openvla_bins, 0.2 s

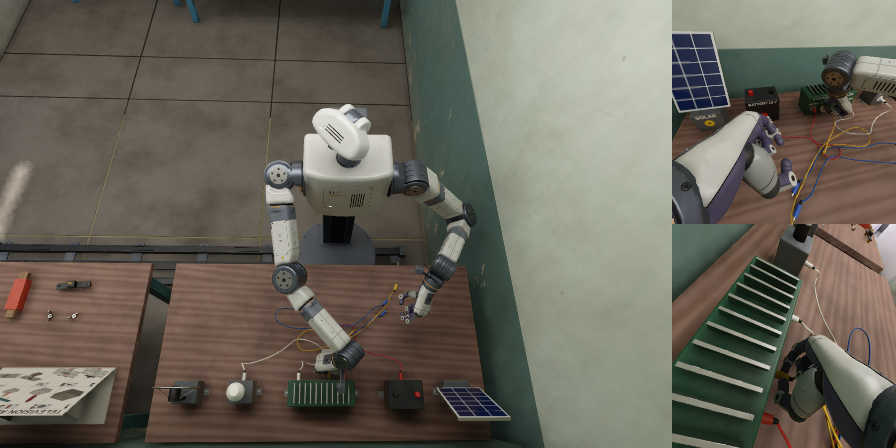R -24 546 1385, 17 59 79, -97 -4 24, 0, tips 17 35 106, 20 55 108, 6 45 63, -10 43 56, -22 42 51. L 227 303 1341, -65 34 68, -5 -91 41, 11, tips 17 -29 106, 18 -65 108, 6 -43 74, -10 -40 66, -22 -39 60. Base. Camera 1518, 4 -41 -91

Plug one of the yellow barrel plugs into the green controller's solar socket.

128 129 127 128 128 128 0 128 128 128 128 128 128 128 128 128 128 128 128 128 128 128 128 128 128 128 128 128 29 128 128 128 128 128 128 128 128 128 128 128 128 128 128 128 128 128 128
